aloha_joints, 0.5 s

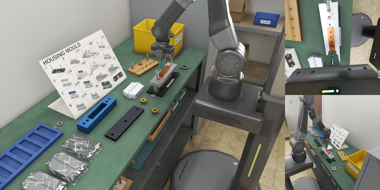R joints -8 27 117 0 36 -82, 388 -21 122, 0 0 -100, -100 1 0, 2. Torso joints 520. Base. Camera -60 1014 761, 39 -71 -59, -88 -47 -2
[-0.134, 0.469, 2.040, -0.001, 0.633, -1.430, 0.02, 0.520, 0.000, 0.000, 0.000]

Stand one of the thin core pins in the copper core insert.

[-0.135, 0.499, 2.048, -0.001, 0.594, -1.425, 0.00, 0.520, 0.000, 0.000, 0.000]
